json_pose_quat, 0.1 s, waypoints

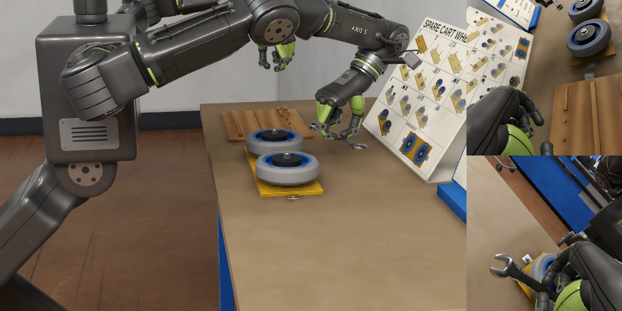R 478 -114 85, -9 -3 -100, -92 -37 9, 2, tips 17 34 106, 18 57 108, 7 45 64, -10 43 57, -22 41 52. L 421 367 123, 0 -1 -100, -50 86 0, 11, tips 17 -28 106, 17 -66 108, 6 -44 74, -9 -40 66, -21 -39 59. Base. Camera 167 -1480 508, 8 95 -31, 100 -9 -2
{"right": {"position": [0.478, -0.114, 0.085], "rotation": [0.037, 0.827, -0.560, -0.029], "gripper": 0.002, "thumb": [0.017, 0.034, 0.106], "index": [0.018, 0.057, 0.108], "middle": [0.007, 0.045, 0.064], "ring": [-0.010, 0.043, 0.057], "little": [-0.022, 0.041, 0.052]}, "left": {"position": [0.421, 0.367, 0.123], "rotation": [0.002, 0.261, -0.965, 0.003], "gripper": 0.011, "thumb": [0.017, -0.028, 0.106], "index": [0.017, -0.066, 0.108], "middle": [0.006, -0.044, 0.074], "ring": [-0.009, -0.040, 0.066], "little": [-0.021, -0.039, 0.059]}, "base": [0.000, 0.000, 0.000]}

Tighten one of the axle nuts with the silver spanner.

{"right": {"position": [0.479, -0.114, 0.083], "rotation": [0.043, 0.826, -0.561, -0.030], "gripper": 0.000, "thumb": [0.018, 0.037, 0.105], "index": [0.019, 0.053, 0.106], "little": [-0.021, 0.040, 0.053]}, "left": {"position": [0.422, 0.369, 0.122], "rotation": [0.005, 0.261, -0.965, 0.003], "gripper": 0.012, "thumb": [0.018, -0.028, 0.107], "index": [0.017, -0.065, 0.108], "middle": [0.006, -0.043, 0.074], "ring": [-0.009, -0.040, 0.065], "little": [-0.022, -0.039, 0.059]}, "base": [-0.033, -0.020, 0.001]}
